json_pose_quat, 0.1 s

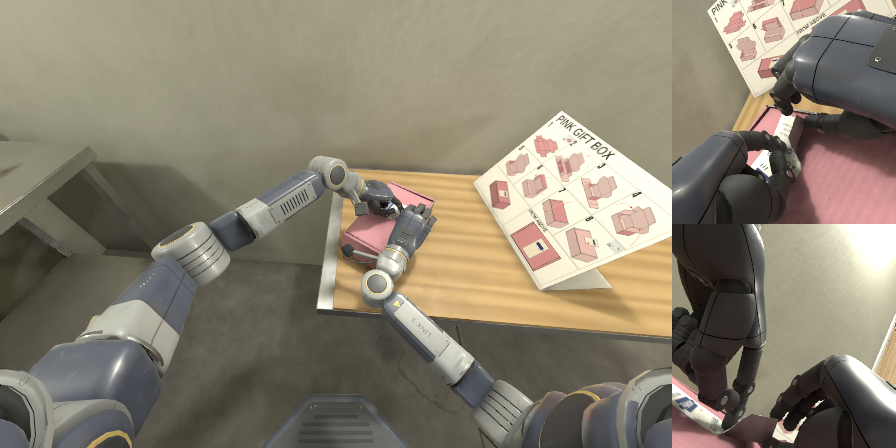R 559 -204 878, 73 -50 -47, 39 -26 88, 14, tips 17 32 125, 22 61 126, 4 61 126, -13 62 122, -28 64 110. L 591 -122 846, 6 -16 -99, -39 91 -17, 0, tips 33 -78 94, 30 -112 121, 5 -40 64, -10 -38 59, -22 -37 55. Base. Head 0 49. Camera 111 1 1365, 66 0 -75, 0 -100 0
{"right": {"position": [0.559, -0.204, 0.878], "rotation": [0.455, 0.758, 0.402, 0.240], "gripper": 0.014, "thumb": [0.017, 0.032, 0.125], "index": [0.022, 0.061, 0.126], "middle": [0.004, 0.061, 0.126], "ring": [-0.013, 0.062, 0.122], "little": [-0.028, 0.064, 0.110]}, "left": {"position": [0.591, -0.122, 0.846], "rotation": [0.014, -0.200, 0.976, -0.082], "gripper": 0.000, "thumb": [0.033, -0.078, 0.094], "index": [0.030, -0.112, 0.121], "middle": [0.005, -0.040, 0.064], "ring": [-0.010, -0.038, 0.059], "little": [-0.022, -0.037, 0.055]}, "base": [0.000, 0.000, 0.000], "head": [-0.001, 0.852]}

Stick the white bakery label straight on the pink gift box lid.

{"right": {"position": [0.553, -0.209, 0.878], "rotation": [0.455, 0.757, 0.402, 0.241], "gripper": 0.013, "thumb": [0.017, 0.033, 0.125], "little": [-0.027, 0.063, 0.110]}, "left": {"position": [0.589, -0.123, 0.840], "rotation": [0.012, -0.195, 0.978, -0.068], "index": [0.032, -0.110, 0.122], "middle": [0.005, -0.040, 0.063], "little": [-0.021, -0.037, 0.055]}}
